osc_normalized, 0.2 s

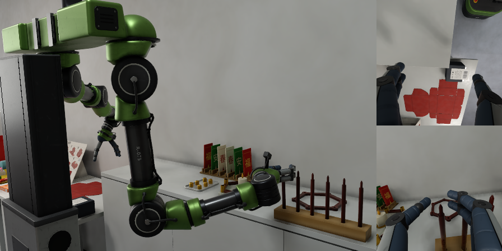R 583 -373 175, 100 0 1, 0 -100 0, 32, tips 0 -25 146, 12 24 147, -12 24 147. L 529 683 85, 0 0 -100, -100 0 0, 126, tips 0 75 145, 12 -74 147, -12 -74 147. Base. Camera -490 -996 509, 70 70 -14, 71 -71 -3

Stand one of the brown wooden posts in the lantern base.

[-0.020, 0.000, -0.088, 0.007, -0.025, 0.000, 0.49, 0.000, 0.000, 0.000, 0.000, 0.000, 0.000, 0.000, 0.000, 0.000, 0.000, 0.000, 0.000, 0.000, 0.000, 0.000, -1.00, 0.000, 0.000, 0.000, 0.000, 0.000, 0.000, 0.000, 0.000, 0.000, 0.000, 0.000, 0.000]
